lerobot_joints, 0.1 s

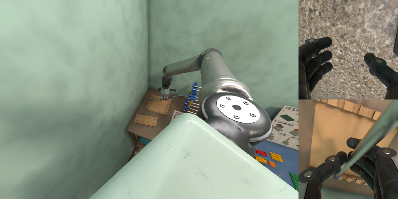R joints 82 64 -124 73 -49 8 -35, 468 -547 881, 0 1 -100, -75 66 1, 0, tips 0 -10 145, 23 7 147, 0 7 147, -23 8 147. L joints -7 12 -123 26 -12 -21 -108, -193 315 524, -32 25 -91, 50 -77 -39, 50, tips 0 34 145, 23 -33 147, 0 -33 147, -23 -33 147. Torso joints 895. Base. Head -41 52. Camera 109 -52 1615, 47 -41 -78, -66 -75 0
{"right_j1.pos": 82.3, "right_j2.pos": 63.8, "right_j3.pos": -123.9, "right_j4.pos": 73.4, "right_j5.pos": -49.3, "right_j6.pos": 8.0, "right_j7.pos": -35.2, "right_grip.pos": 0, "right_thumb_x.pos": 0.0, "right_thumb_y.pos": -10.4, "right_thumb_z.pos": 144.8, "right_index_x.pos": 23.0, "right_index_y.pos": 7.0, "right_index_z.pos": 146.8, "right_middle_x.pos": 0.0, "right_middle_y.pos": 7.3, "right_middle_z.pos": 147.0, "right_ring_x.pos": -23.0, "right_ring_y.pos": 8.4, "right_ring_z.pos": 146.7, "left_j1.pos": -7.4, "left_j2.pos": 12.0, "left_j3.pos": -122.9, "left_j4.pos": 25.8, "left_j5.pos": -12.3, "left_j6.pos": -21.3, "left_j7.pos": -108.0, "left_grip.pos": 40, "left_thumb_x.pos": 0.0, "left_thumb_y.pos": 34.5, "left_thumb_z.pos": 144.8, "left_index_x.pos": 23.0, "left_index_y.pos": -33.1, "left_index_z.pos": 146.6, "left_middle_x.pos": 0.0, "left_middle_y.pos": -33.1, "left_middle_z.pos": 146.6, "left_ring_x.pos": -23.0, "left_ring_y.pos": -33.1, "left_ring_z.pos": 146.6, "t1.pos": 895.3, "forward.pos": 0.0, "left.pos": 0.0, "turn_left.pos": 0.0, "pan.pos": -41.4, "tilt.pos": 51.6}

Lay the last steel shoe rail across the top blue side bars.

{"right_j1.pos": 80.8, "right_j2.pos": 62.9, "right_j3.pos": -123.7, "right_j4.pos": 72.2, "right_j5.pos": -48.1, "right_j6.pos": 8.2, "right_j7.pos": -35.1, "right_grip.pos": 0, "right_thumb_x.pos": 0.0, "right_thumb_y.pos": -10.0, "right_thumb_z.pos": 144.6, "right_index_x.pos": 23.0, "right_index_y.pos": 6.9, "right_index_z.pos": 146.8, "right_middle_x.pos": 0.0, "right_middle_y.pos": 7.2, "right_middle_z.pos": 146.4, "right_ring_x.pos": -23.0, "right_ring_y.pos": 7.5, "right_ring_z.pos": 146.5, "left_j1.pos": -7.4, "left_j2.pos": 12.0, "left_j3.pos": -122.9, "left_j4.pos": 25.7, "left_j5.pos": -12.3, "left_j6.pos": -21.3, "left_j7.pos": -108.0, "left_grip.pos": 40, "left_thumb_x.pos": 0.0, "left_thumb_y.pos": 34.8, "left_thumb_z.pos": 144.9, "left_index_x.pos": 23.0, "left_index_y.pos": -33.3, "left_index_z.pos": 146.7, "left_middle_x.pos": 0.0, "left_middle_y.pos": -33.3, "left_middle_z.pos": 146.7, "left_ring_x.pos": -23.0, "left_ring_y.pos": -33.3, "left_ring_z.pos": 146.7, "t1.pos": 895.3, "forward.pos": 0.0, "left.pos": 0.0, "turn_left.pos": 0.0, "pan.pos": -41.3, "tilt.pos": 51.6}
